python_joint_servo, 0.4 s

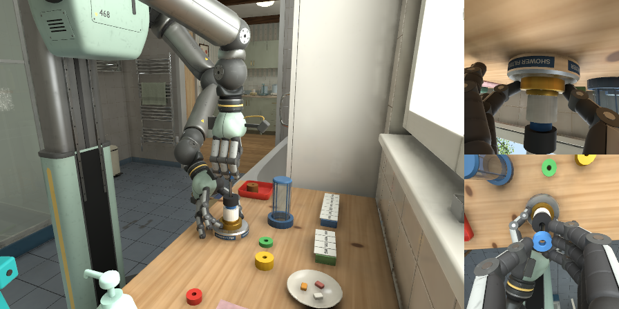R joints 81 20 -106 86 -70 -7 -114, 520 -88 170, 0 0 -100, 0 -100 0, 23, tips 0 -20 145, 23 18 146, 0 21 147, -23 17 146. L joints 43 12 -113 76 25 -46 -16, 512 -87 35, 70 -34 -62, 43 90 0, 52, tips 0 37 144, 23 -78 145, 0 -33 146, -23 -78 145. Torso joints 902. Base. Camera 773 -702 385, -36 90 -25, 93 38 0
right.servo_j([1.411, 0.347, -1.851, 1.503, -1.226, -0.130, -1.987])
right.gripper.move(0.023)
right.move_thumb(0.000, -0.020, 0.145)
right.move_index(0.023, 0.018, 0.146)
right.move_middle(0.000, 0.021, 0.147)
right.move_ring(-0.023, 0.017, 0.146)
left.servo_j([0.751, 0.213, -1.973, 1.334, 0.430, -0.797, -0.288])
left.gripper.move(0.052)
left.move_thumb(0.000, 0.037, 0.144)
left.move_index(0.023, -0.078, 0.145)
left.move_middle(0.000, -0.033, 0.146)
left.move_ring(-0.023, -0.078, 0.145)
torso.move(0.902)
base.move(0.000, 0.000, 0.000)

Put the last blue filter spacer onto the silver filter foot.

right.servo_j([1.400, 0.345, -1.857, 1.496, -1.214, -0.138, -1.993])
right.gripper.move(0.008)
right.move_thumb(0.000, -0.018, 0.145)
right.move_middle(0.000, 0.018, 0.146)
left.servo_j([0.748, 0.211, -1.975, 1.329, 0.426, -0.796, -0.287])
left.gripper.move(0.037)
left.move_thumb(0.000, 0.005, 0.134)
left.move_middle(0.000, 0.012, 0.127)
